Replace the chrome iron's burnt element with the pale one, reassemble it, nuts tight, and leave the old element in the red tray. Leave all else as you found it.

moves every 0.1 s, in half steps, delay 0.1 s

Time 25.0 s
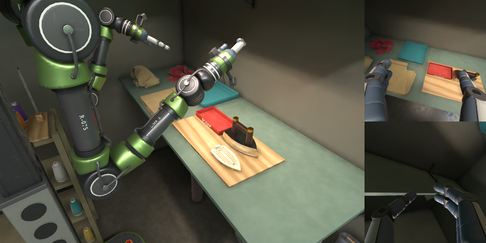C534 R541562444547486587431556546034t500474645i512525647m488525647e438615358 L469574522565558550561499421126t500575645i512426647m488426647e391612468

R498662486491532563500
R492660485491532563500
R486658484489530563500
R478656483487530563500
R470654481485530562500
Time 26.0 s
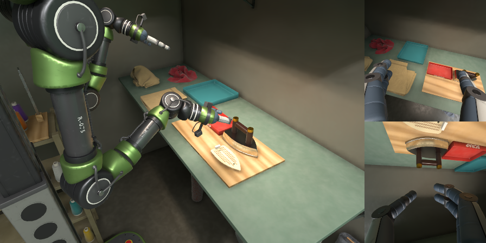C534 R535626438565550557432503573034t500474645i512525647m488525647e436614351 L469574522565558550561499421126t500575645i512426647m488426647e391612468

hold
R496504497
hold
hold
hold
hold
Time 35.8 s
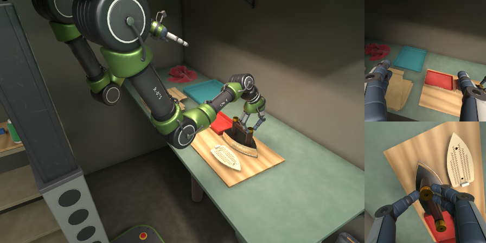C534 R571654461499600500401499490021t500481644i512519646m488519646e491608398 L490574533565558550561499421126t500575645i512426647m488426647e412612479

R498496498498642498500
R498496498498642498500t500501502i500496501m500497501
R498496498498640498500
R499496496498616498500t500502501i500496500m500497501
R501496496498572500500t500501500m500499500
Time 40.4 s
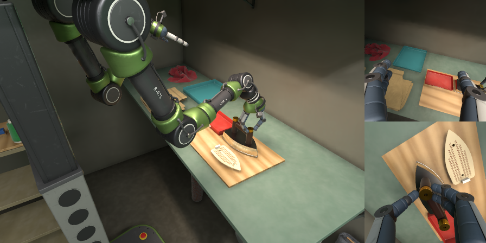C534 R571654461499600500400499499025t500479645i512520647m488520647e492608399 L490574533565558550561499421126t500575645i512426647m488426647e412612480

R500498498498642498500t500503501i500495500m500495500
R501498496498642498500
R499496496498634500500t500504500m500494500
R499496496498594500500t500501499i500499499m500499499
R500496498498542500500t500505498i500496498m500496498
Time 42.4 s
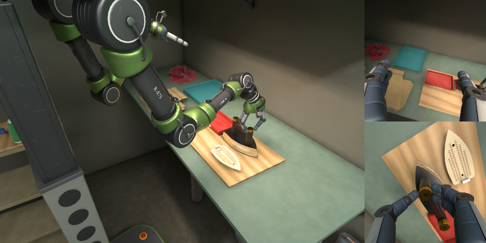C534 R571654461499600500400499500025t500479645i512521647m488520647e492608399 L490574533565558550561499421126t500575645i512426647m488426647e412612480

R500498498500642498500t500503500i500495500m500495500
R499498496498642498500t500504500
R499496496498634498500t500504500i500494500
R499496496498596500500i500499500m500499500
Rt500504498i500497498m500496498
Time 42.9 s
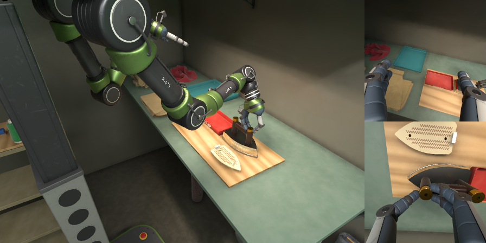C534 R571654460500600501446500584019t500481645i512517647m488517647e500600411 L490574533565558550561499421126t500575645i512426647m488426647e412612479

Rt500508497i500493497m500492497
R500496498500504500500t500511496i500489496m500489496
Rt500510496
Rt500510496m500489496
R500496500500476500500
R502496500502432500500
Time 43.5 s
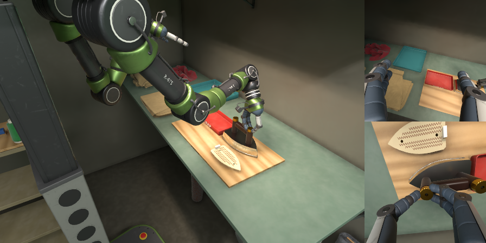C534 R571654460500600500459500591016t500483644i512516646m488517647e503597414 L490574533565558550561499421126t500575645i512426647m488426647e412612479

R502496500502390500500
R500496500500368500500
R500496500500360498500
R500496500500360498500t500508497i500491497m500492497
R500496500500360498500t500507498i500493498m500493498
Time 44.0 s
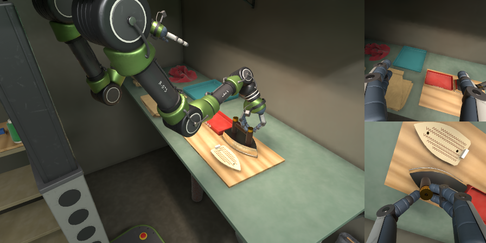C534 R571654461499600500409499541016t500483644i512516646m488516646e496604405 L490574533565558550561499421126t500575645i512426647m488426647e412612479

R498496500500360498500
R500496500503384496500t500504499i500497499m500497499
R500496498503426496500t500501500i500500499m500500499
R500496498502492498500t500499500i500501500m500501500
R498496498500558500500t500497500i500502500m500502500
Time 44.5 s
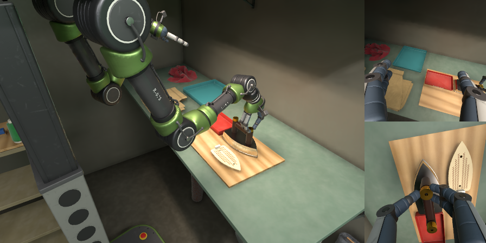C534 R571654461500600500411500455018t500482645i512517647m488517647e491609396 L490574533565558550561499421126t500575645i512426647m488426647e412612480

R498498498500606500500t500497500i500503500m500502500
R499498496500632500500
R501498496500640498500i500503500m500503500
R501498496498642498500t500499500
R500496498498642498500t500504501i500495500m500495500
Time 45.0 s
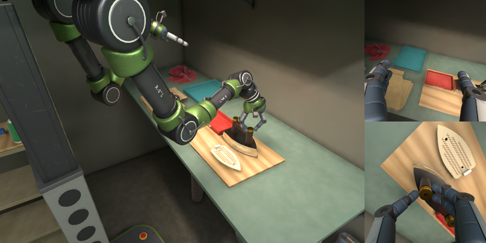C534 R571654461499600501402499520025t500479645i512521647m488520647e493606402 L490574533565558550561499421126t500575645i512426647m488426647e412612480

R498496498498642498500m500495500
R499496496498616498500t500504500m500495500
R499496496498572500500t500503499i500498499m500498499
R501498496498506500500t500508497i500495498m500494498
R500498498500442502500t500512495i500491496m500491496
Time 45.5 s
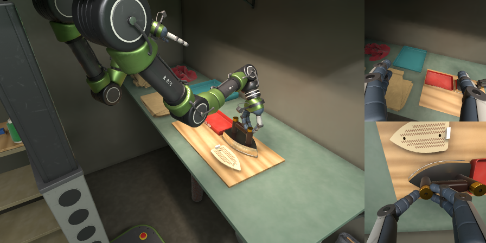C534 R571653460500600500455500589019t500482646i512518647m488517647e503598413 L490574533565558550561499421126t500575645i512426647m488426647e412612479

R500498500500394500500i500490496m500490496
R500496500500370500500t500512495i500489496m500490496
R498496500500360498500m500491497
R498496500500358498500
R498496500500358498500
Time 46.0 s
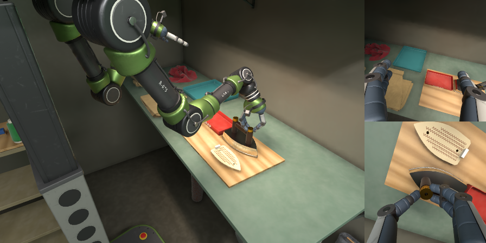C534 R571654461499600500409499542016t500483645i512517646m488516646e496604406 L490574533565558550561499421126t500575645i512426647m488426647e412612479

R498496498500360498500
R500496498503384496500t500506498i500495499m500495499
R500496498503426496500t500501500i500500501m500501500
R500496498502490498500t500498500i500501500m500501500
R501498496502558500500t500497500i500502499m500502499
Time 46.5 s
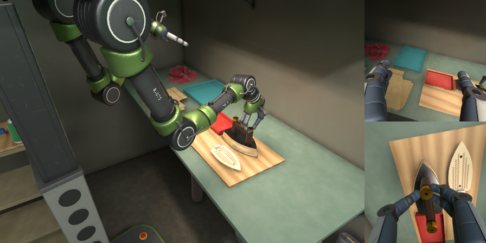C534 R571653461500600499411500455017t500483645i512518647m488517647e491609396 L490574533565558550561499421126t500575645i512426647m488426647e412612479

R501498496502606500500t500497499i500503499m500503499
R501500496500632500500
R500498498500640498500t500498500
R498498498500642498500m500502500
R498496498500642498500t500503501i500496500m500497501
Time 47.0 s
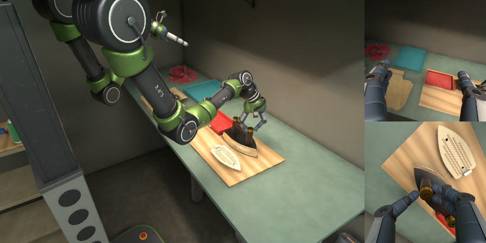C534 R571654460499600500402499520025t500479645i512521646m488520646e494606403 L490574533565558550561499421126t500575645i512426647m488426647e412612479

R498496498498642498500m500497501
R499496496498616500500t500504500
R499496496498572500500t500501500i500499500
R499496496498532500500t500504498i500497499m500497499
Rt500508497i500494498m500494498
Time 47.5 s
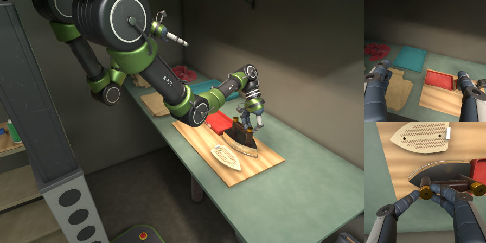C534 R571653460500600500455500589020t500481645i512518646m488518647e503598413 L490574533565558550561499421126t500575645i512426647m488426647e412612479

Rt500510496i500492497m500492497
Rt500507498i500494498m500494498
R500498498500492500500t500507498i500493498m500493498
R500498500502454500500
R500500500502410500500
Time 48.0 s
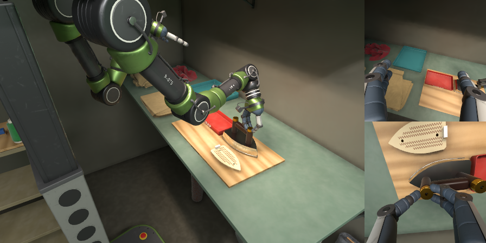C534 R571653460500600500456500590017t500483645i512517646m488517646e503597414 L490574533565558550561499421126t500575645i512426647m488426647e412612479

R500498500500378500500t500508497
R500498500500364498500t500507497m500495498
R500498500500360498500
R498498500500360498500t500509497i500493498m500494498
R498498500500360498500t500508498
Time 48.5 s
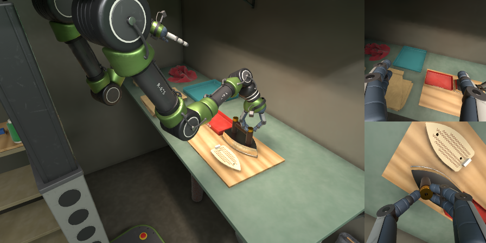C534 R571653461499600500402499522017t500483645i512517646m488516646e495605404 L490574533565558550561499421126t500575645i512426647m488426647e412612479

R498498500500366498500t500506499i500496499m500496499
R500498500501404496500t500502500i500499500m500499500
R500498498503456496500t500499500i500501500m500501500
R499500496502528498500t500498500i500502500m500502500
R499500496500586500500t500497499i500503499m500503499
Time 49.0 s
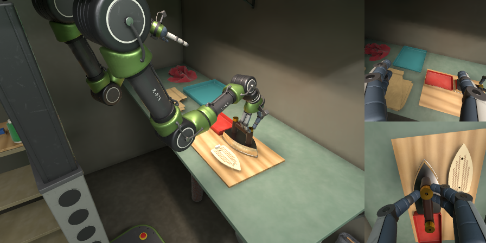C534 R571653461500600500411500454019t500482645i512518647m488518647e491609396 L490574533565558550561499421126t500575645i512426647m488426647e412612479

R500500498500622500500
R500498498500636500500t500499499i500502500
R500496498500640498500t500499500m500501500
R501496496500642498500t500502501i500497501m500498501
R499496496498642498500m500497501
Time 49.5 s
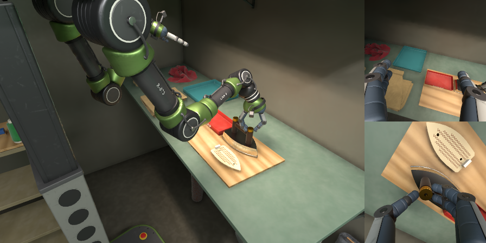C534 R571654461499600501408499540025t500479644i512521646m488520646e494605404 L490574533565558550561499421126t500575645i512426647m488426647e412612480

R499496496498634498500t500503501i500495500m500496501
R498496498498594500500t500504500i500495500m500495500
R500496498498542500500t500504499i500497499m500498499
R500498498500472500500t500508496i500494497m500494497
R500498498500416500500t500511495i500491496m500492496
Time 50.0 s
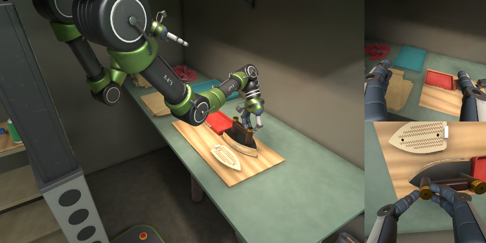C534 R571653460500600500455500589018t500482646i512517647m488517647e503598413 L490574533565558550561499421126t500575645i512426647m488426647e412612479

R500498500500380500500
R500496500500364500500t500511496i500490497m500492498
R500496500500360498500
R498496500500358498500
R498496500500360498500t500510497i500491497m500493498
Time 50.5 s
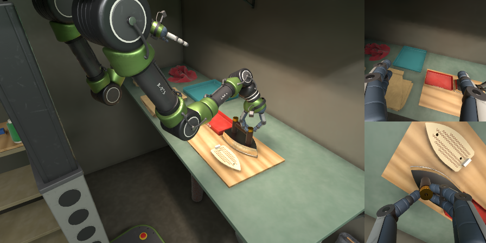C534 R571654461498600500402499522016t500483644i512516646m488516646e495605404 L490574533565558550561499421126t500575645i512426647m488426647e412612479

R498496500501366496500t500508497i500493498m500495498
R500496498503404496500t500503499i500498499m500498499
R500496498503456496500t500499500i500501500m500501500
R501498496502528500500t500498500i500502500m500502500
R501498496500586500500t500497500i500503500m500503500
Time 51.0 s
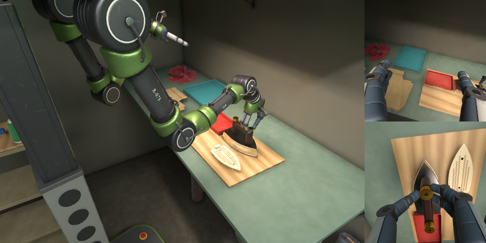C534 R571653461500600500411500454019t500482645i512518647m488517646e491609396 L490574533565558550561499421126t500575645i512426647m488426647e412612479

R500498498500622500500
R500498498500636498500t500498500
R500498498500640498500m500502500
R498498498500642498500t500503501i500495500m500496500
R499496496498642498500
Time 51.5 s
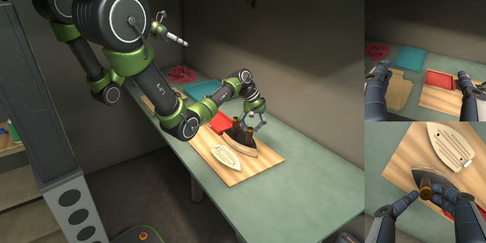C534 R571654461499600501408499540025t500479645i512521647m488520646e494605404 L490574533565558550561499421126t500575645i512426647m488426647e412612480

R499496496498634498500t500504500i500495500
R499496496498596500500t500502499i500498499m500499499
Rt500507497i500495498m500495498
Rt500511495i500491496m500492496
R500496498500504500500t500512495m500490496
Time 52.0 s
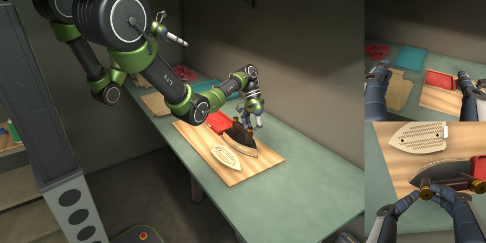C534 R571654460500600500458500591018t500482645i512517647m488517646e503597413 L490574533565558550561499421126t500575645i512426647m488426647e412612479

Rt500507498i500494498m500494498
Rt500506498
R500496500500476500500t500507498i500493498
R500496500500432500500t500508497i500492497m500493498
R500496500500392500500t500510496i500491496m500492497
R500496500500368500500i500490496
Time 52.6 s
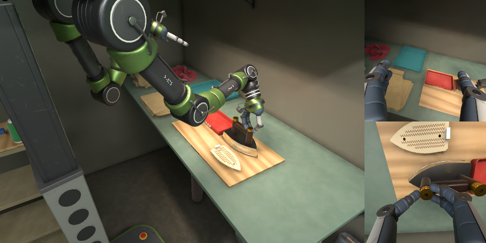C534 R571654460500600500446500584017t500483645i512517646m488516646e502598412 L490574533565558550561499421126t500575645i512426647m488426647e412612479

R500496500500362498500
R500496500500360498500
R498496500500360498500
R498496500500358498500
R500494500502384498500t500505498i500495498m500496499
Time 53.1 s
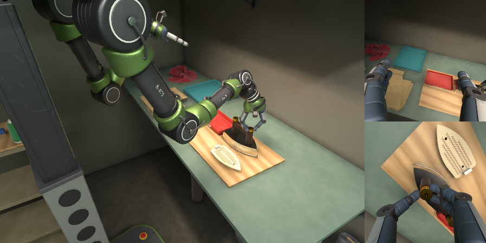C534 R571654461499600499400499501016t500483645i512516646m488516646e493607401 L490574533565558550561499421126t500575645i512426647m488426647e412612479

R500494498502428498500t500501500i500500501m500500501
R500496498502492498500t500498500i500501500m500501500
R499496496500558500500t500497500i500502499m500502499
R499498496500606500500t500497500i500502499m500502499
R499498496500630500500
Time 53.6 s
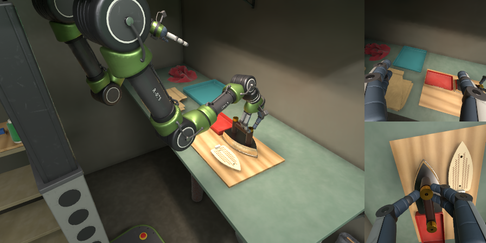C534 R571653461499600500407499463021t500481645i512518647m488518646e491608397 L490574533565558550561499421126t500575645i512426647m488426647e412612480

R500498498500640498500
R500498498498642498500t500499500i500501500m500501500
R500498498498642498500t500503501i500496501m500497501
R499498496498642498500
R499496496498616498500t500504500i500496500
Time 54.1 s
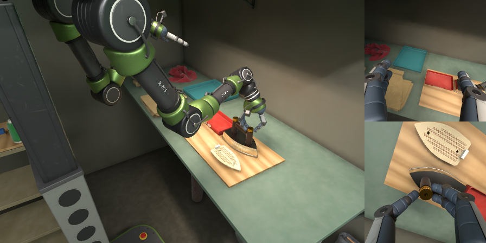C534 R571653461499600501418499558024t500479645i512520646m488519646e497603408 L490574533565558550561499421126t500575645i512426647m488426647e412612479

R499496496498572498500t500502499i500498499m500499499
R498496498498506500500t500506497i500495498m500496498
R500498498500442500500t500510496i500492497m500492497
R500498500500394500500t500511496i500490497m500491497
R500496500500370500500t500511496i500490496m500491497
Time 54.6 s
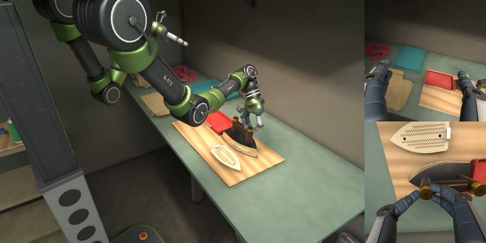C534 R571654460500600500446500584017t500483645i512517647m488517646e501599412 L490574533565558550561499421126t500575645i512426647m488426647e412612479

R500496500500362500500t500507498i500493498m500495499
R500496500500360498500
R498496500500358498500t500509497i500492497m500494498
R498496500502358498500t500511496i500491496m500492497
R500496500503384496500t500505498i500495498m500496498
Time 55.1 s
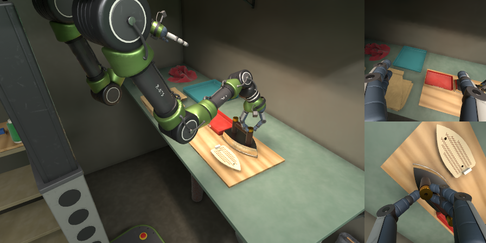C534 R571653461499600499400499501017t500482645i512516647m488516646e493607401 L490574533565558550561499421126t500575645i512426647m488426647e412612479

R500496498503428496500t500501500i500501500m500501500
R500496498502492498500t500498500i500502500m500502500
R499498496500558500500t500497500i500502500m500502500
R499498496500606500500t500496500i500503500m500503500
R499498496500630500500
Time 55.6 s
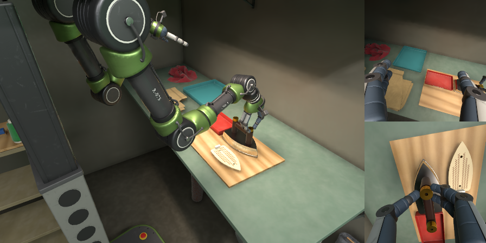C534 R571653461500600500407500464021t500481645i512519646m488518646e491608397 L490574533565558550561499421126t500575645i512426647m488426647e412612479

R500498498500638498500
R500498498500642498500i500502500m500502500
R500498498498642498500t500504500i500495500m500496500
R500496498498642498500
R499496496498616498500
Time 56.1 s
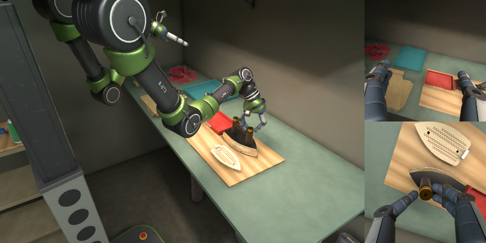C534 R571654461499600501418499558025t500479645i512521647m488520646e497603407 L490574533565558550561499421126t500575645i512426647m488426647e412612479

R499496496498572500500t500499500i500499500m500501500
Rt500504498i500496498m500498499
R498496498500510500500t500509497i500493497m500493498
Rt500510497i500492497
hold
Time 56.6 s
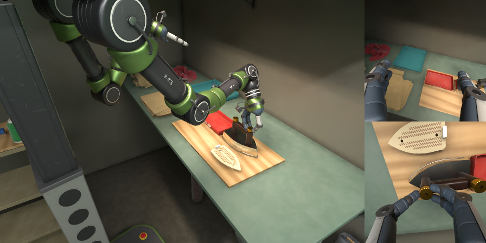C534 R571653460500600500458500591018t500482644i512517646m488517646e503597414 L490574533565558550561499421126t500575645i512426647m488426647e412612479

R500498498500492500500t500506498i500493498
R500498500500454500500
R500498500500410500500
R500498500500378500500t500507498
R500498498500364500500t500507498m500495498
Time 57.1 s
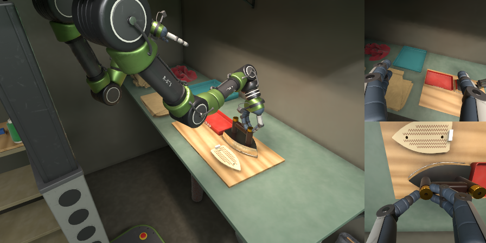C534 R571653461500600500439500580017t500482644i512516646m488516646e501600411 L490574533565558550561499421126t500575645i512426647m488426647e412612479

R500498500500360498500
R500498500500360498500
R500498500500360498500
R500498500500368498500t500505498i500495498m500497499
R500496500503404496500t500502500i500498500m500499500
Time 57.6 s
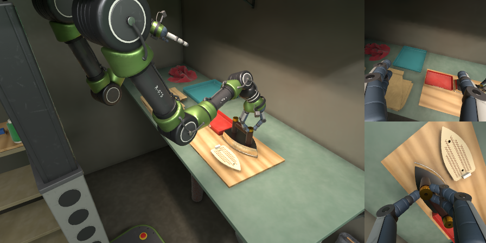C534 R571653461499600500400498491017t500482645i512516646m488516646e492607400 L490574533565558550561499421126t500575645i512426647m488426647e412612479

R500496498503456496500t500499500i500501500m500501500
R501498496500526498500t500497500i500502500m500502500
R499500496500584500500t500496500i500503500m500503500
R498500498500622500500i500502500
R500498498500636500500i500502500
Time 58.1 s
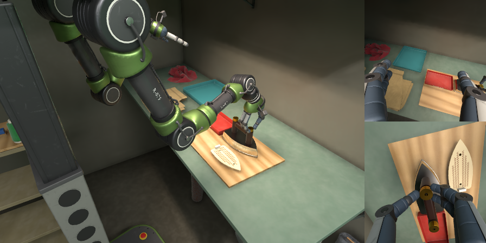C534 R571653461499600500404499471022t500480645i512519647m488519646e491608398 L490574533565558550561499421126t500575645i512426647m488426647e412612480

R500496498500642498500i500502500m500502500
R500496498498642498500t500503501i500495500m500496500
R501496496498642498500
R501496496498634498500t500504500m500495500
R499496496498594498500t500502499i500498499m500499499
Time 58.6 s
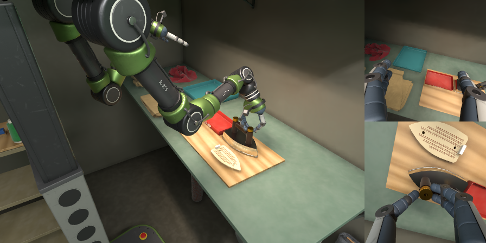C534 R571653461499600501425499566021t500480646i512518647m488518647e498602409 L490574533565558550561499421126t500575645i512426647m488426647e412612480

R499496496498542500500t500506497i500495497m500496498
R500498498500472500500t500510496i500490496m500492497
R500498500500416502500t500511496i500489496m500490497
R500496500500380500500t500506498i500492498m500494498
R500496500500364500500i500493498
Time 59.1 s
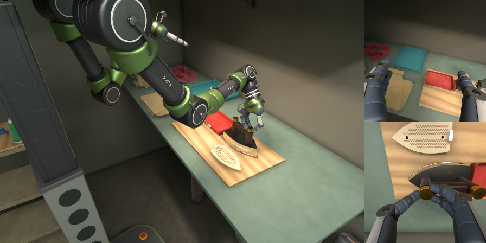C534 R571653461500600500439500580016t500483644i512516646m488516646e501600411 L490574533565558550561499421126t500575645i512426647m488426647e412612479

R500496500500360498500
R500496500500360498500m500496499
R500496500500360498500
R500496500502366498500t500505498i500495498m500497499
R500496500503404496500t500502499i500498499m500499499
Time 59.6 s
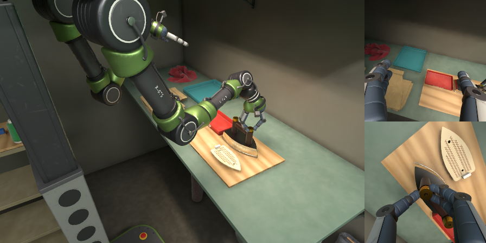C534 R571653461499600499400498491017t500482645i512516647m488516646e492607400 L490574533565558550561499421126t500575645i512426647m488426647e412612479

R500496498503456496500t500499500i500501500m500501500
R500498498500526498500t500498500i500502500m500502500
R499498496500584500500t500496500i500502500m500503500
R498498498500622500500t500497500
R499500496500638500500
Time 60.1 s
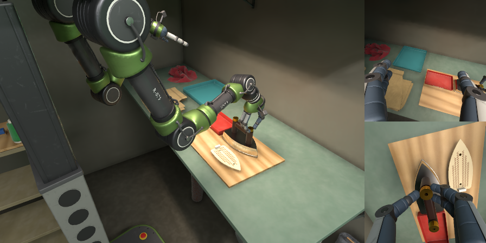C534 R571653461499600500404499471022t500480644i512519647m488519646e491608398 L490574533565558550561499421126t500575645i512426647m488426647e412612479

R500498498500642498500i500503500
R501498496498642498500t500502501i500495500m500497501
R501496496498642498500t500503501m500496501
R501496496498634498500t500503501m500496500
R498496498498594498500t500504500i500499499m500496499
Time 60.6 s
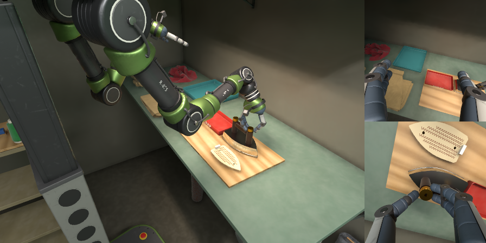C534 R571653460499600501425499566021t500480645i512517647m488518647e498602409 L490574533565558550561499421126t500575645i512426647m488426647e412612479

R501496496498550500500t500503499i500497499
Rt500507497i500492497m500493498
R500496498t500511495i500488496m500489496
hold
hold
